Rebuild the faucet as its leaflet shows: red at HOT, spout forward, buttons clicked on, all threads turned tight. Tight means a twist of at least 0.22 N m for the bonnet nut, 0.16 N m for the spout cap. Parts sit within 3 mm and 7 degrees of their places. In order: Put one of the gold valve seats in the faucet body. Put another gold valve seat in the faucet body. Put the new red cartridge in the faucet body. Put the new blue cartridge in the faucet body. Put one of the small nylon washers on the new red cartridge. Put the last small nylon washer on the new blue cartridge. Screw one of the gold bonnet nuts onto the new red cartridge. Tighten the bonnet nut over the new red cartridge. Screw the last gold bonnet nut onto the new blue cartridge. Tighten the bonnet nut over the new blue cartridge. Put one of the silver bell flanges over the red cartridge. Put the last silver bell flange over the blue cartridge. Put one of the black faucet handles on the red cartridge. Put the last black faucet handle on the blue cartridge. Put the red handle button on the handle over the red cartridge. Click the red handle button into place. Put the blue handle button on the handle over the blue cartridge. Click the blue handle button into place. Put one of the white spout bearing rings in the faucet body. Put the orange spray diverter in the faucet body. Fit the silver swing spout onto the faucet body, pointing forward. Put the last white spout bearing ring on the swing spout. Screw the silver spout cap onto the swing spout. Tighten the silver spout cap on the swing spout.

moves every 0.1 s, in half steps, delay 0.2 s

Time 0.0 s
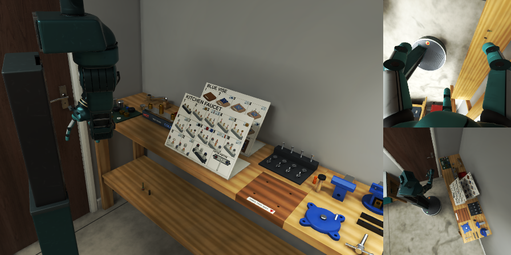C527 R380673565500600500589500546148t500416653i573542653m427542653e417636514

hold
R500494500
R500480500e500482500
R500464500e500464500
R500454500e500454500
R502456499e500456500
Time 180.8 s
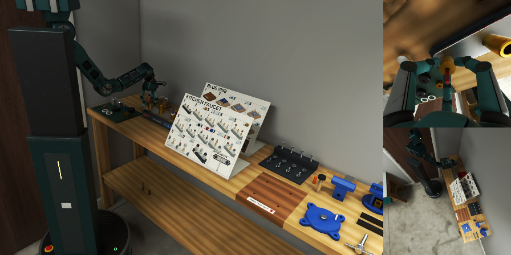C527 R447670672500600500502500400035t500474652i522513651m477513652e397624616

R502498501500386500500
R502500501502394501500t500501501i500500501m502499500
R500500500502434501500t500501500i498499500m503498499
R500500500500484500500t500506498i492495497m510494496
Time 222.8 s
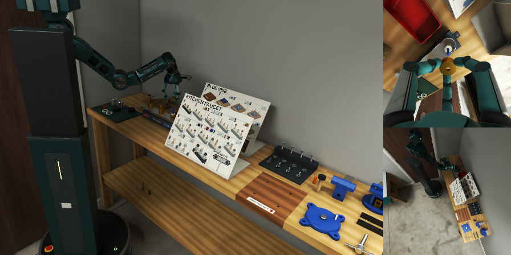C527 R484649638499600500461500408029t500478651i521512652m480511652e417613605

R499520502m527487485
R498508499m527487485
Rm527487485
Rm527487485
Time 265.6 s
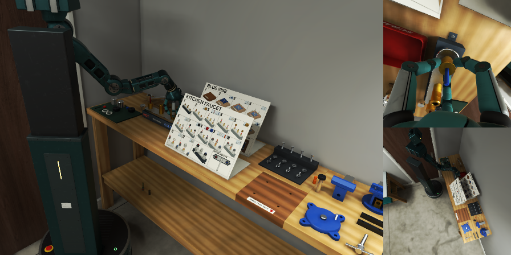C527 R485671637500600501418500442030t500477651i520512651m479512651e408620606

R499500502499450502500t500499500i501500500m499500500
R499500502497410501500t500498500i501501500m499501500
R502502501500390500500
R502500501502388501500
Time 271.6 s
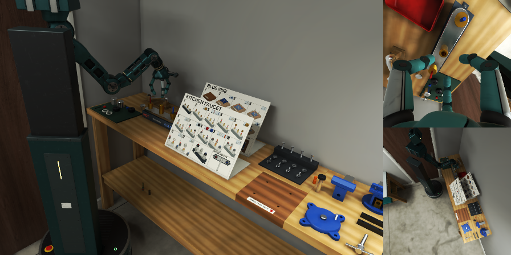C527 R461646655500600500436500423058t500463652i532519653m468519652e399623614

R411522564502468501500
R410524566501468503500
R411528564499468502500
R412532563500468500500
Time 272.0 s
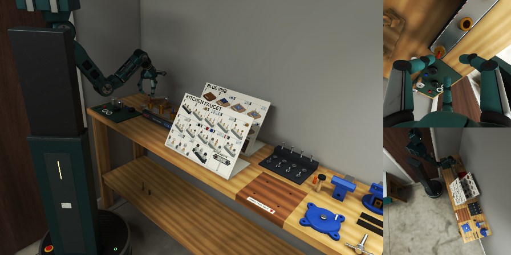C527 R442651669500600500455500411058t500463652i532519653m468519652e390627617

R415538562502468501500
R415542562502468501500
R416544560502470501500
R416544560502470501500
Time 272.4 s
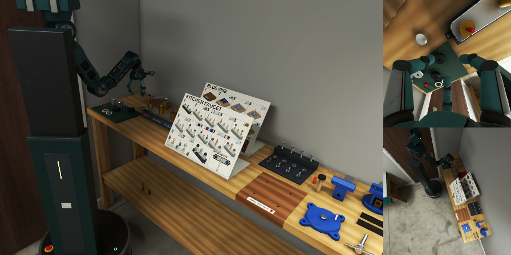C527 R423658682500600500477500403058t500463652i532519653m468519652e381629619

R416544560502470501500
R416544560500470500500
R424542556500474500500
R433536549502478501500
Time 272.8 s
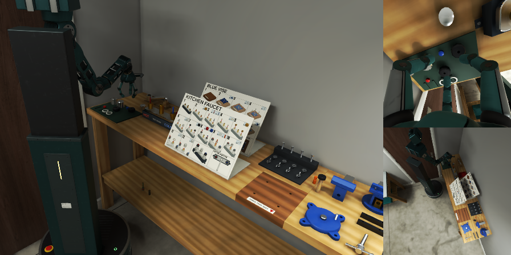C527 R405667695500600500499500400058t500463652i532519653m468519652e375629623

R455528533502484501500
R475522517502492501500
R491516506502496501500
R499512502
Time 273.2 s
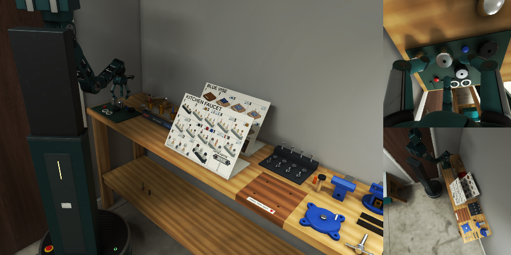C527 R393675704500600499514499401058t500463652i532519653m468519652e372628626

hold
R500504500
R500502500
hold
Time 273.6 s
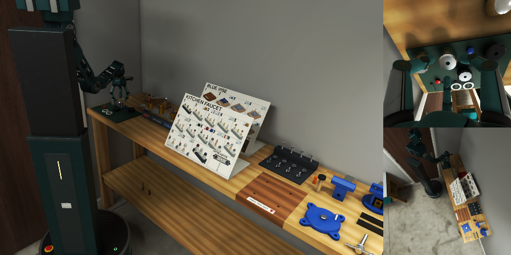C527 R392677705500600500515500401058t500463652i532519653m468519652e372628626

hold
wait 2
R500508500
R500516500
R499522497
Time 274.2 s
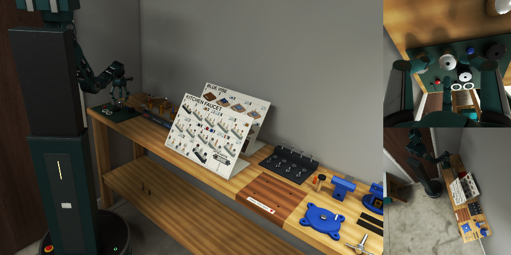C527 R392677705499600500515500401058t500463652i532519653m468519652e372628626

R499522497
R500520500
R500514500
hold
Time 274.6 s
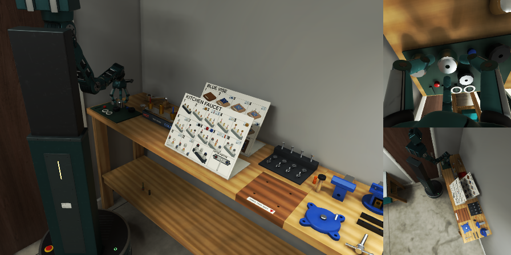C527 R392682704499600500515500401058t500463652i532519653m468519652e372629625

hold
Rt500502500i497498500m502499500
Rt500505500i495497500m504498500
hold
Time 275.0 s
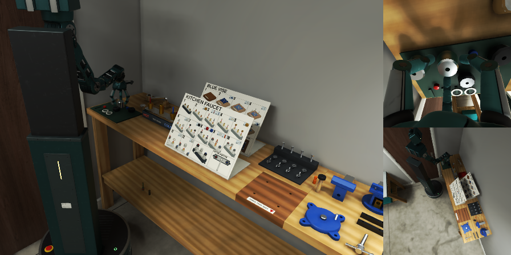C527 R392683704499600500515500401057t500463652i532518653m468519652e372629625

Rt500504500i495497500m504498500
Rt500504500i495497500m504498500
Rt500504500i495497500m504498500
Rt500504500i495497499m504498500
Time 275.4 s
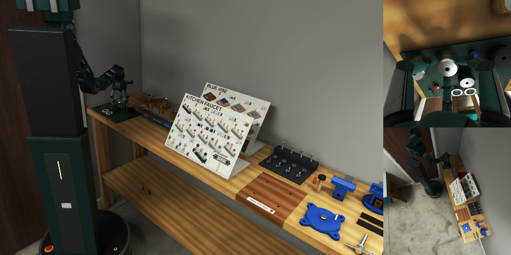C527 R392683704499600500515500401046t500469652i526515653m472516652e372629625

Rt500500501i498499499m501500500
Rt500506498i491495496m508495497
Rt500512495i483490492m516491493
Rt500517493i478487489m522488490
hold
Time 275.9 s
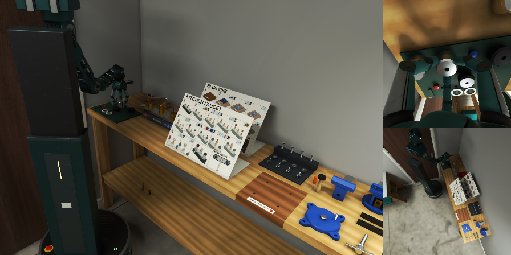C527 R392683704499600500515500401042t500471653i524514653m474515652e372629625

Rt500515494
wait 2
R500486500
R504470498
R514454493500502500500
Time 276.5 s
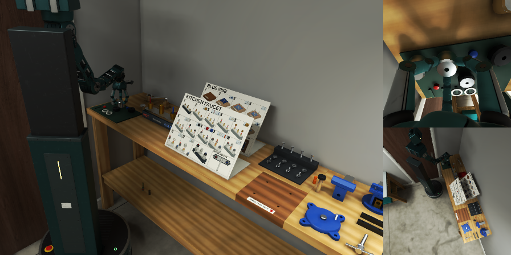C527 R392683704499600500515500401040t500472652i523513652m474515652e372629625

R527446484
R549444472500504500500
R568446460500506500500
R579446451498508499500
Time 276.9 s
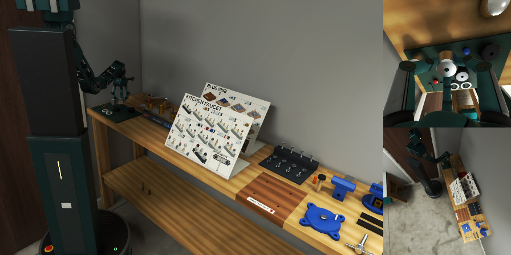C527 R396673702499600500514500401040t500472652i523513652m474515652e374629625

R582448450498508499500
R583448451500506500500
R583448451500506500500
R583448451498508499500
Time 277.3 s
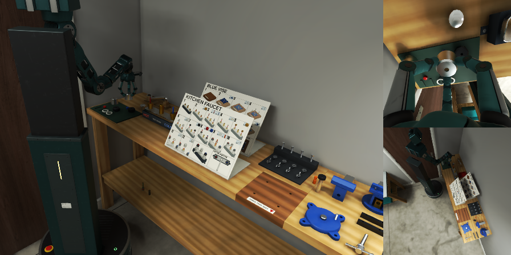C527 R413662692500600500508500400040t500472652i523513652m474515652e382628623

R585450450497508501500
R586456448499508502500
R586466448500508500500
R576478456498506499500
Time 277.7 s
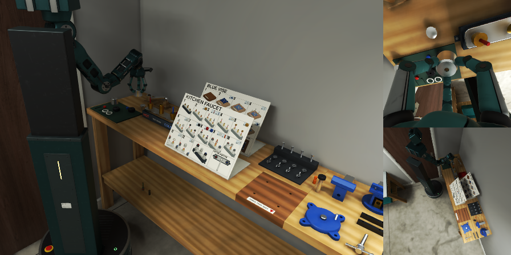C527 R431651682499600500503500400040t500472652i523513652m474515652e392624622

R561486463498504499500
R538502477
R516514489
R505512496
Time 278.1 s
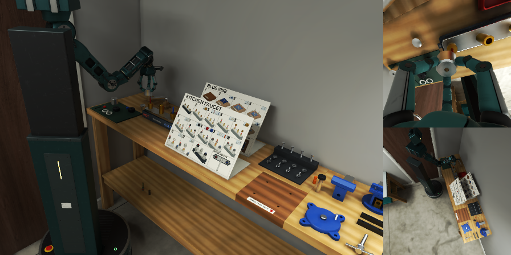C527 R446647672500600500499500400040t500472652i523513652m474515652e400621620

hold
hold
R499500502500502500500
hold
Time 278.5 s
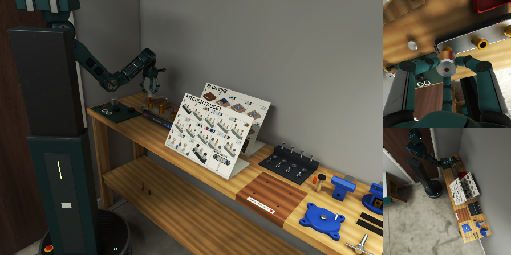C527 R447649672500600500499500400040t500472652i523513652m474515652e400621619

Ri480489490
R498502499
R498512499
R500524500
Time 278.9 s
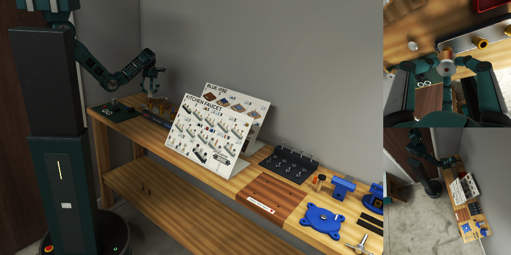C527 R447649672500600500498500400040t500472652i523513652m474515652e400621619

R500538500
R500546500
R500540500
R498528499
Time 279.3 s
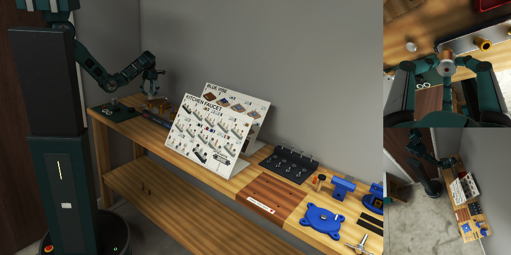C527 R447655672500600500498500400040t500472652i523513652m474515652e398623618

R498522499
R500522500
R500532500
R500540500
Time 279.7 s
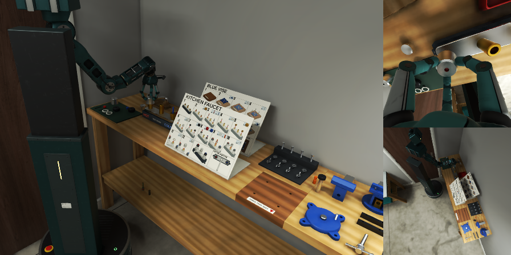C527 R447662672500600500498500400040t500472652i523513652m474515652e396624617

R500536500
R500522500
R500510500
hold
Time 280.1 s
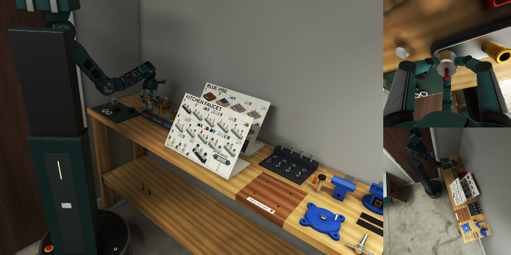C527 R447669672500600500498500400040t500472652i523513652m474515652e395625616

hold
Rt500512495i485492493m516491493
Rt500504498i495497498m505497498
Rt500499500i501500500m499500500
Rt500499500
Rt500498500i501501500m499501500
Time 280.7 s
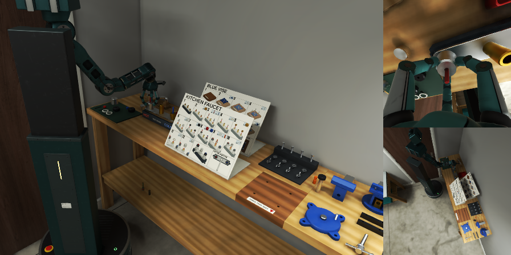C527 R447670672500600500498500400043t500470652i525514653m473516652e395625616

Rt500498500i502501500m498501500
Rt500495500i506503500m496503500
Rt500495500
Rt500497500m498501500
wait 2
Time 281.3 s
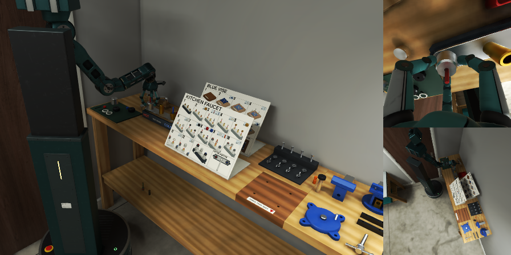C527 R447670672500600500498500400053t500465652i530517653m469518652e395625616

hold
R500484500
R500466500
R500442500
R497428501t500498500i501501500m499501500
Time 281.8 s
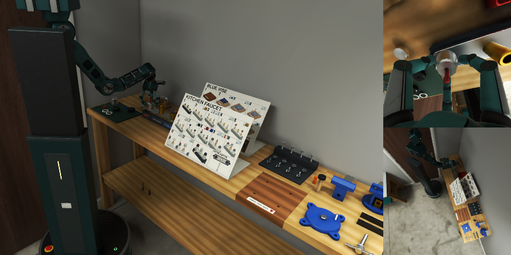C527 R447667672500600500498500400055t500465652i531518653m469518652e395625616

R488434507500498500500
R475454517500494500500
R450480534500490500500
R427498548499488502500
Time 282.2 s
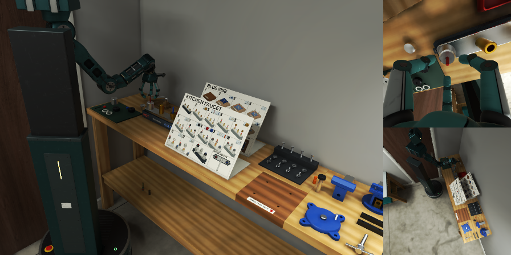C527 R446654673500600500499500400057t500463652i532518653m468518652e397623619

R412514555499486502500
R409522560500484500500
R409528560500484500500
R410530559500484500500
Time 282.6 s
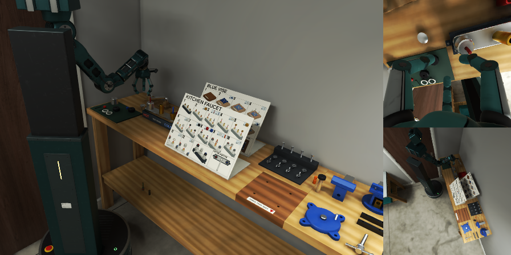C527 R430655683500600500508500400057t500463652i532518653m468518652e389625623

R410532559502484501500
R410532559502484501500
R410534559500484500500
R412534560500486500500
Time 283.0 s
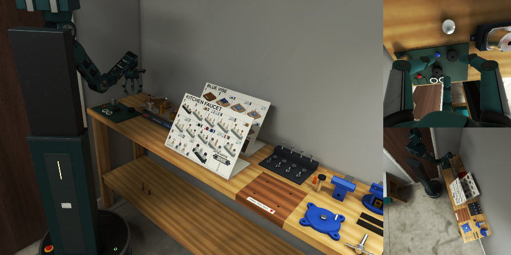C527 R411661696500600500520500402057t500463652i532518653m468518652e381626627

R412536560502486501500
R413536558502486501500
R419534553502488501500
R430530546502490501500
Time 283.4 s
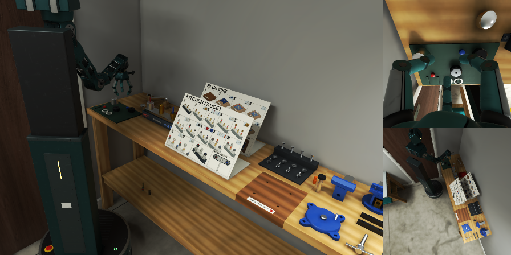C527 R392669708500600499531499405057t500463652i532518653m468518652e374625632

R452526531
R472522518503496499500
R488516507
R499510502
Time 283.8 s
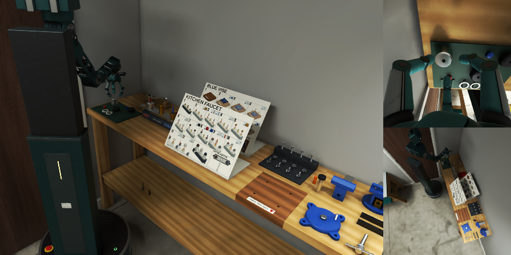C527 R379675716500600499536499407057t500463652i532518653m468518652e370623636

R503506499
R501504498
hold
hold
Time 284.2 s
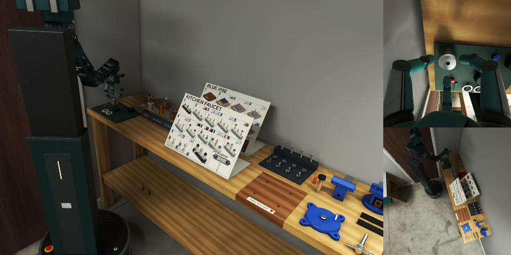C527 R379677717500600500537500407057t500463652i532518653m468518652e370623636

R500500500
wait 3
R500508500
R500516500
R501522498
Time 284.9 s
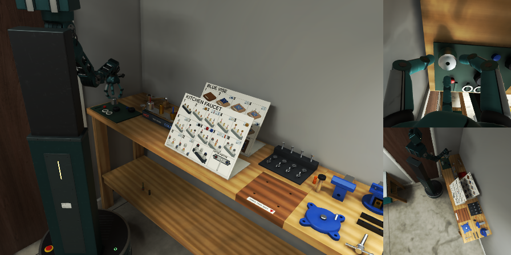C527 R379677717500600501537500407057t500463652i532518653m468518652e370623636

R501522498
R501518498
R500512500
R500506500
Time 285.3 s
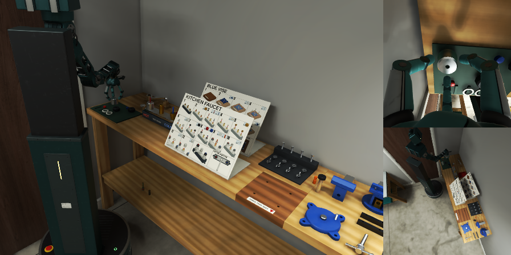C527 R379682717500600500537500407057t500463652i532518653m468518652e370623636

hold
hold
Rt500504500i495497500m504498500
hold
Rt500504500m504498500
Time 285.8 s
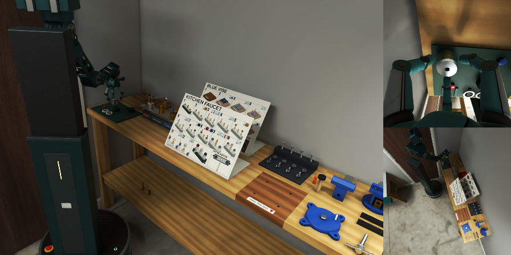C527 R379683717500600500537500407057t500463652i532518653m468518652e370623636

Rt500504500i495497500m504498500
Rt500504500i495497500m504498500
Rt500504501i495497500m504498500
Rt500504501i500500499m499500500
